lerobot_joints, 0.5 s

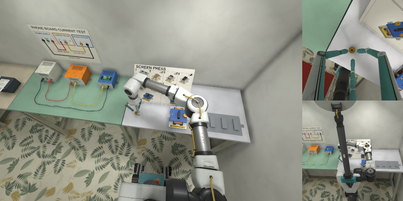R joints 92 2 -94 70 -89 86 -23, 526 159 57, 0 0 -100, 1 -100 0, 36, tips 0 -24 199, 21 12 199, -21 13 199. Torso joints 339. Base. Camera 84 5 998, 49 5 -87, 10 -100 0
{"j1.pos": 92.4, "j2.pos": 1.9, "j3.pos": -94.2, "j4.pos": 69.7, "j5.pos": -88.9, "j6.pos": 85.9, "j7.pos": -22.8, "grip.pos": 20, "thumb_x.pos": 0.0, "thumb_y.pos": -24.2, "thumb_z.pos": 199.4, "index_x.pos": 21.1, "index_y.pos": 12.1, "index_z.pos": 199.3, "middle_x.pos": -20.6, "middle_y.pos": 12.6, "middle_z.pos": 199.1, "t1.pos": 339.1, "forward.pos": 0.0, "left.pos": 0.0, "turn_left.pos": 0.0}

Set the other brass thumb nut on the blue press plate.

{"j1.pos": 92.2, "j2.pos": 1.1, "j3.pos": -94.3, "j4.pos": 69.2, "j5.pos": -89.2, "j6.pos": 85.6, "j7.pos": -24.9, "grip.pos": 20, "thumb_x.pos": 0.0, "thumb_y.pos": -23.7, "thumb_z.pos": 199.6, "index_x.pos": 20.9, "index_y.pos": 12.1, "index_z.pos": 199.4, "middle_x.pos": -20.7, "middle_y.pos": 12.6, "middle_z.pos": 199.1, "t1.pos": 339.1, "forward.pos": -0.1, "left.pos": 0.0, "turn_left.pos": 0.0}
